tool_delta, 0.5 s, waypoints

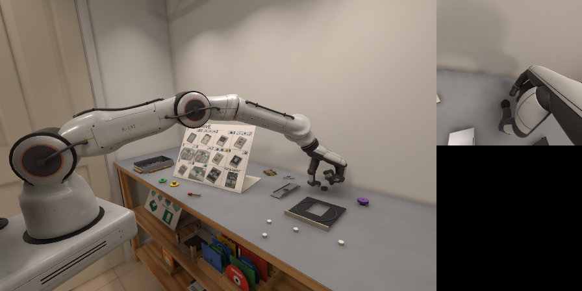R 413 402 841, 1 100 0, 99 -1 11, 20, tips 24 38 155, 24 96 156, 9 62 105, -15 57 94, -30 56 85. Base. Camera 419, -2 23 97, 100 7 0

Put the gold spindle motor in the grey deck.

R499500518500500500501t500500500i500500500m500500499r500500500l501500500 B500500500
